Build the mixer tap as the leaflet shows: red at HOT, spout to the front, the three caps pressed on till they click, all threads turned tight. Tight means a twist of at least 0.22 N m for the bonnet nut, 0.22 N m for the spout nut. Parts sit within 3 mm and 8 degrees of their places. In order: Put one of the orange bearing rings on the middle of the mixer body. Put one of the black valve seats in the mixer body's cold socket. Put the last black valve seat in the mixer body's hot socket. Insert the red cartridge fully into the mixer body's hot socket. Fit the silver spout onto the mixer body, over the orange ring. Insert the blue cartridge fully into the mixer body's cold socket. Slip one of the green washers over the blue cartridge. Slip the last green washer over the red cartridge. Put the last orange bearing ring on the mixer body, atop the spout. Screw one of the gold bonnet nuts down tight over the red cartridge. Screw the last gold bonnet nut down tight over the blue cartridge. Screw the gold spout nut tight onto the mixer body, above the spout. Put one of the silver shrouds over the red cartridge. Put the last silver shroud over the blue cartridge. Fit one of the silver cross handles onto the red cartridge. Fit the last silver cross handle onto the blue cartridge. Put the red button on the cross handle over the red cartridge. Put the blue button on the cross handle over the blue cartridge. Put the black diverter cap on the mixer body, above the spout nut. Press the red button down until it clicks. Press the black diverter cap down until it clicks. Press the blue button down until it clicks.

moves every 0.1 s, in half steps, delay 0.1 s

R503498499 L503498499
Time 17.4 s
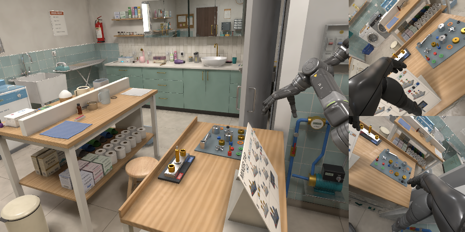C522 R672579531500600500414500550096t515488623i521606624m504606625r487607622l472604602e746556573 L609596486500600500586500449096t515512623i521394624m504394625r487393622l472396602e628582403

R503492499e487504506 L503492499e494506506
R505478499e469506514 L505476499e489508515
R505458499e458500517 L505456499e486502524
R504444498e455490514 L503442499e489494528
R503436499e458480506 L503436499e491486532
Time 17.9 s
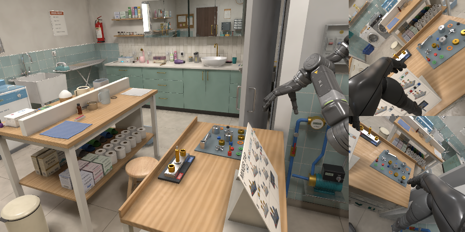C522 R673571530500600500414500550096t515488623i521606624m504606625r487607622l472604602e739556575 L609588486500600500586500449096t515512623i521394624m504394625r487393622l472396602e626583406

R503440499e466476503 L502440501e495482529
R502448501e473474503 L502448501e496480523
R500456500e476476502 L500456500e497484521
R499466502e476480505 L500466500e495492520
R499480502e478494506 L500482500e494506522
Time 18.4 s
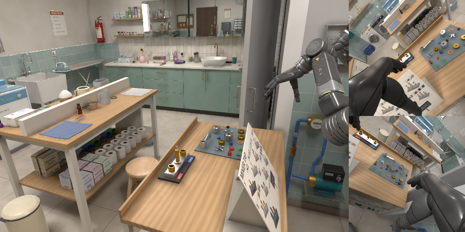C522 R672560531500600500414500550096t515488623i521606624m504606625r487607622l472604602e732550576 L609577486500600500586500450096t515512623i521394624m504394625r487393622l472396602e625579412

R500494500e485502505 Le496510516
hold
hold
hold
hold
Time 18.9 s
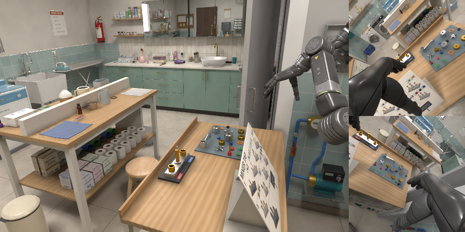C522 R672560531500600500414500550096t515488623i521606624m504606625r487607622l472604602e730550576 L609578486500600500586500450096t515512623i521394624m504394625r487393622l472396602e624580414

B505506503
L502498501 B513518508
B523532514
B529542518
B533546520
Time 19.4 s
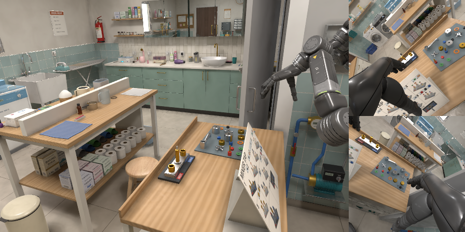C522 R655560521500600500412500547096t515488623i521606624m504606625r487607622l472604602e714550570 L594577474500600500588500453096t515512623i521394624m504394625r487393622l472396602e614580405

B532545519
B526537516
B517525511
B507511505
B501505502
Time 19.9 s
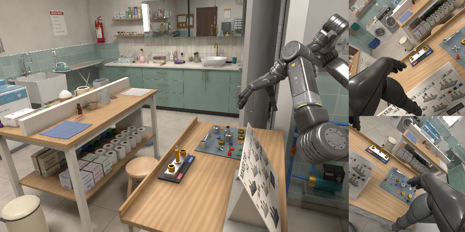C522 R636560510500600500410500543096t515488623i521606624m504606625r487607622l472604602e692550561 L577578461501600500590500457096t515512623i521394624m504394625r487393622l472396602e599579391

B499509501
B499518503
B500527504
B500535505
B501543506
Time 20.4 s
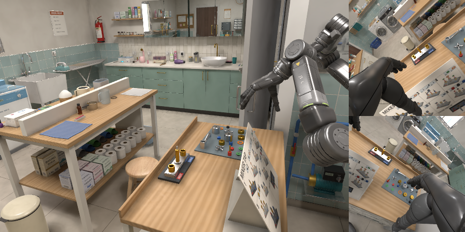C522 R631560498500600500409500542096t515488623i521606624m504606625r487607622l472604602e685550551 L572578448501600500591499458096t515512623i521394624m504394625r487393622l472396602e595580380

B500549507
B499554508
B499557509
B499561510
B499564510
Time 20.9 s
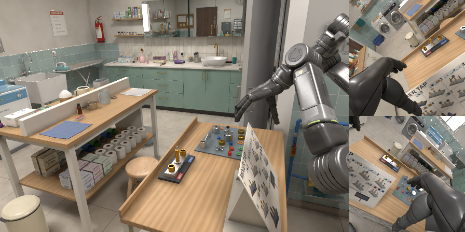C522 R618560470500600500408500539096t515488623i521606624m504606625r487607622l472604602e671550525 L561577418500600500592500461096t515512623i521394624m504394625r487393622l472396602e586580352

B499567510
B499567510
B499567510
R504498500 B499566510
B499564509
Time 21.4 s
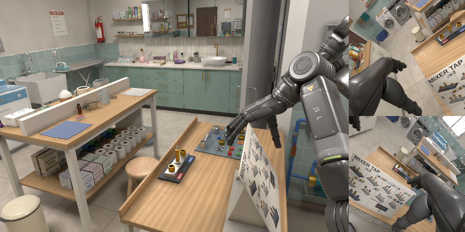C522 R604560438500600500407500536096t515488623i521606624m504606625r487607622l472604602e655550493 L549578385500600500593500464096t515512623i521394624m504394625r487393622l472396602e575580316

B499560509
B500556508
B500552508
B500545507
B499539506
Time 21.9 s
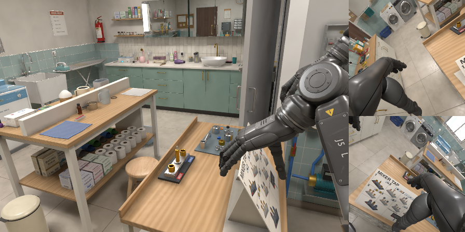C522 R592560409500600500406500533096t515488623i521606624m504606625r487607622l472604602e642550466 L539578354501600500594500467096t515512623i521394624m504394625r487393622l472396602e567580287

B500532504
B500524503
B500516503
B499508502
hold
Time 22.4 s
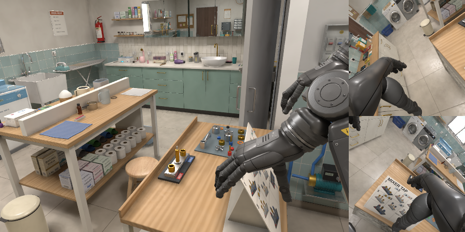C522 R588560398500600500405500532096t515488623i521606624m504606625r487607622l472604602e637550455 L535578342500600500595500468096t515512623i521394624m504394625r487393622l472396602e565580275

hold
hold
hold
hold
hold
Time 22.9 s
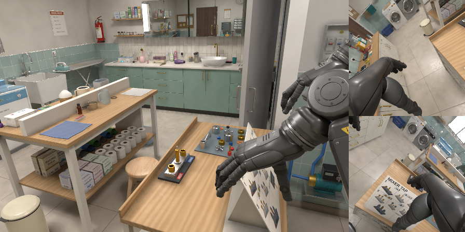C522 R589560398500600500405500532096t515488623i521606624m504606625r487607622l472604602e637550455 L536578343500600500595500468096t515512623i521394624m504394625r487393622l472396602e565580275

hold
hold
hold
B500501498
B500505493
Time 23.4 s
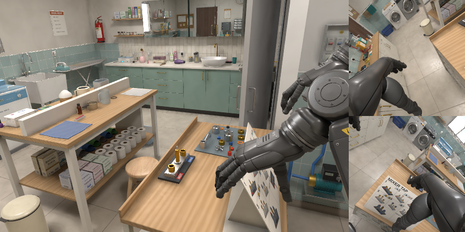C522 R589560398500600500405500532096t515488623i521606624m504606625r487607622l472604602e637550454 L536578343500600500595500468096t515512623i521394624m504394625r487393622l472396602e565580275

B500510485
B500515478
B500519471
B500524465
B501528458
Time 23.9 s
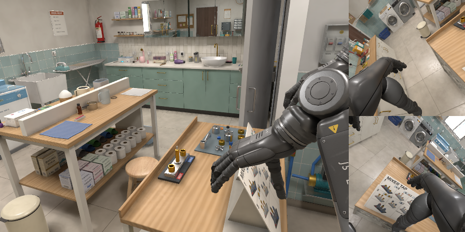C522 R591560397500600500409500542096t515488623i521606624m504606625r487607622l472604602e643550449 L533577347500600500591500458096t515512623i521394624m504394625r487393622l472396602e556580276

B501532452
B502536446
B502540440
B502544435
B502547430
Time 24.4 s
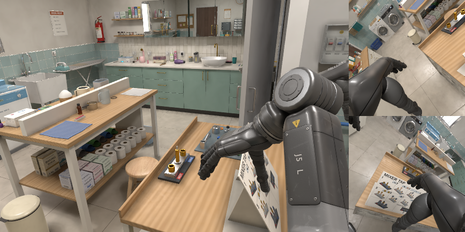C522 R595560393500600500420500560096t515488623i521606624m504606625r487607622l472604602e656550434 L527577356500600500580500440096t515512623i521394624m504394625r487393622l472396602e537580281

B503549426
B503552422
B503555418
B504555417
B504558413
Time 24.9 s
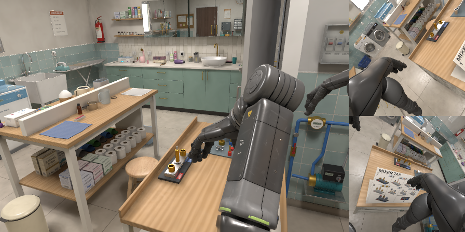C522 R599560386500600500440500580096t515488623i521606624m504606625r487607622l472604602e669550408 L524577369500600500560500420096t515512623i521394624m504394625r487393622l472396602e512580295

B504559411
B504560410
B505560410
B504559411
B504559411
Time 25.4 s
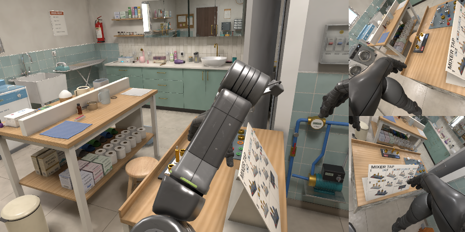C522 R601560377500600500468500595096t515488623i521606624m504606625r487607622l472604602e675550377 L524577385500600500532500405096t515512623i521394624m504394625r487393622l472396602e490580319

B504558413
B504558414
B504555417
B503554419
B503551423
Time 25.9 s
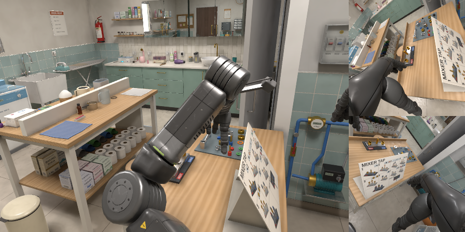C522 R600560370500600500495500600096t515488623i521606624m504606625r487607622l472604602e670550346 L528577399500600500505500400096t515512623i521394624m504394625r487393622l472396602e477580347

B503548428
B503546432
B502543436
B501539442
B501535447
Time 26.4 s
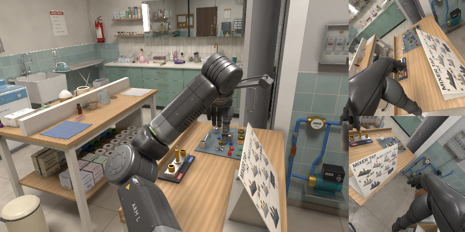C522 R597560364500600500521500598096t515488623i521606624m504606625r487607622l472604602e660550324 L536578410500600500479500402096t515512623i521394624m504394625r487393622l472396602e473580371

B501531453
B501527460
B501523466
B500518473
B500513480
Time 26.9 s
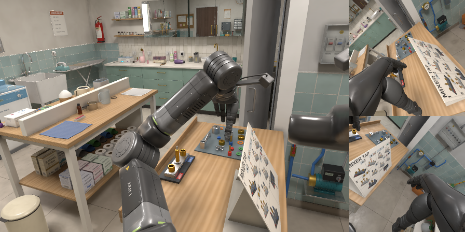C522 R596560361500600500532500595096t515488623i521606624m504606625r487607622l472604602e652550313 L540578414500600500468500405096t515512623i521394624m504394625r487393622l472396602e473580385

B500508488
B500504494
B500503498
B500508500
B500515500
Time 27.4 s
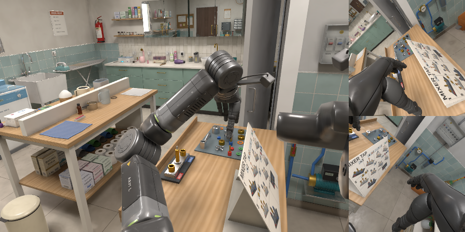C522 R596560361500600500535500594096t515488623i521606624m504606625r487607622l472604602e650550311 L541577415500600500465500406096t515512623i521394624m504394625r487393622l472396602e472580388

B499522499
B499529499
B499535499
B500541499
B500546498
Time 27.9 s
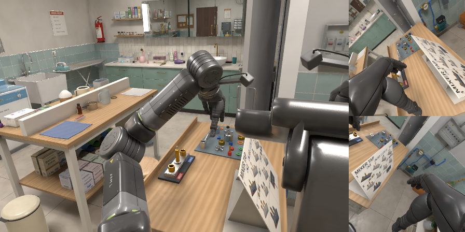C522 R580560366500600500535500594096t515488623i521606624m504606625r487607622l472604602e635550316 L526577420500600500465500406096t515512623i521394624m504394625r487393622l472396602e458580393

B499551498
B499555498
B499558498
B499562498
B499565498
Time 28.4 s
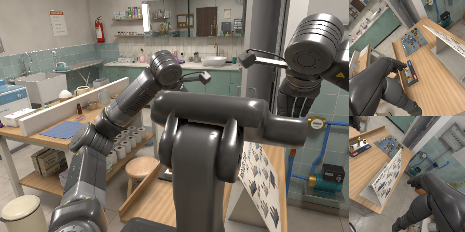C522 R554560375500600500536500593096t515488623i521606624m504606625r487607622l472604602e609550325 L500577430500600500464500407096t515512623i521394624m504394625r487393622l472396602e432580403

B499568498
B499569498
B499570497
B499569497
B499569497
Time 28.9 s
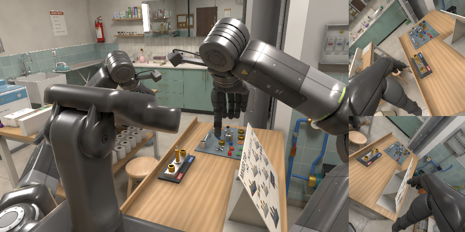C522 R518560388500600500537500593096t515488623i521606624m504606625r487607622l472604602e575550336 L465578444500600500463500407096t515512623i521394624m504394625r487393622l472396602e399580416

B499568498
B499567498
B499565498
B499561498
B499557498
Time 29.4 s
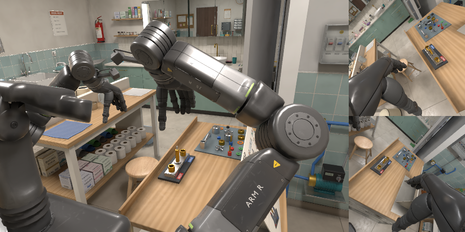C522 R487560400500600500537500593096t515488623i521606624m504606625r487607622l472604602e544550347 L434578456500600500463500407096t515512623i521394624m504394625r487393622l472396602e368580428

B499552498
B499548498
B499542499
B499538499
B500531499
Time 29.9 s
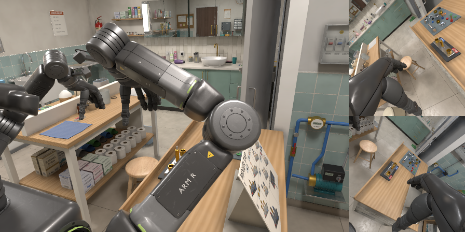C522 R467560407500600500538500593096t515488623i521606624m504606625r487607622l472604602e522550355 L414578463500600500462500407096t515512623i521394624m504394625r487393622l472396602e347580437

B500525499
B500518499
B500511499
B500505499
B500503497
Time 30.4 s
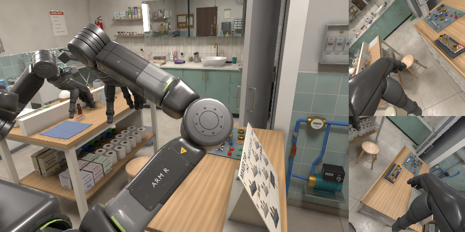C522 R461560410500600500538500592096t515488623i521606624m504606625r487607622l472604602e514550358 L408578466500600500462500408096t515512623i521394624m504394625r487393622l472396602e340580441

B500506491
B500511483
B500517475
B500522468
B500526462
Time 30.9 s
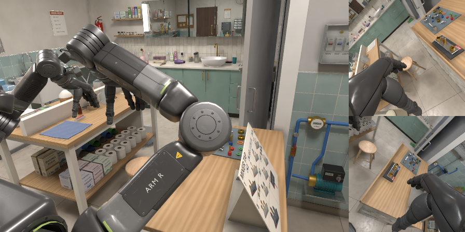C522 R460560408500600500545500589096t515488623i521606624m504606625r487607622l472604602e509550353 L412578468500600500455500411096t515512623i521394624m504394625r487393622l472396602e340580447

B500530455
B501534448
B501538443
B501541437
B501545432
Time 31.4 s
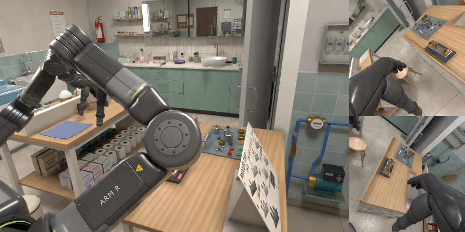C522 R456560403500600500562500578096t515488623i521606624m504606625r487607622l472604602e495550341 L421578472500600500438500422096t515512623i521394624m504394625r487393622l472396602e346580465

B502548428
B503552423
B503553420
B503554417
B503556415
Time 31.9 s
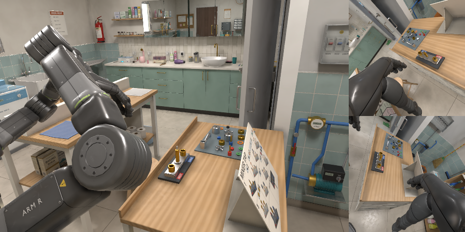C522 R449560399500600500582500558096t515488623i521606624m504606625r487607622l472604602e469550328 L434577475500600500418500442096t515512623i521394624m504394625r487393622l472396602e361580489

B503558413
B503559412
B503559411
B504559410
B504558411
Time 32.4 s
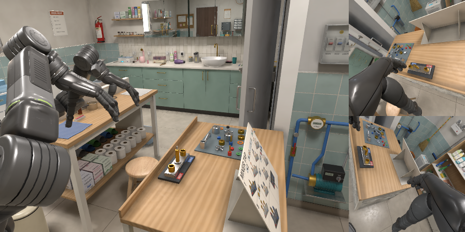C522 R441560398500600500595500532096t515488623i521606624m504606625r487607622l472604602e437550324 L448577474500600500405500468096t515512623i521394624m504394625r487393622l472396602e384580510

B503558412
B503557414
B503556417
B503554419
B502551423
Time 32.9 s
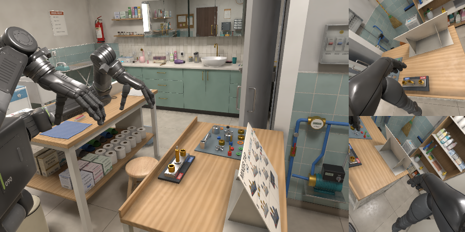C522 R432560398500600500600500503096t515488623i521606624m504606625r487607622l472604602e407550329 L463577469500600500400500498096t515512623i521394624m504394625r487393622l472396602e412580522

B502547428
B502545432
B501542437
B501537443
B501533449
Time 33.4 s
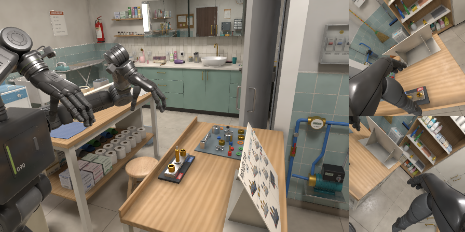C522 R426560401500600500598500479096t515488623i521606624m504606625r487607622l472604602e385550339 L473578462500600500402500521096t515512623i521394624m504394625r487393622l472396602e436580525

B501530455
B500526463
B500521469
B500516476
B500511483
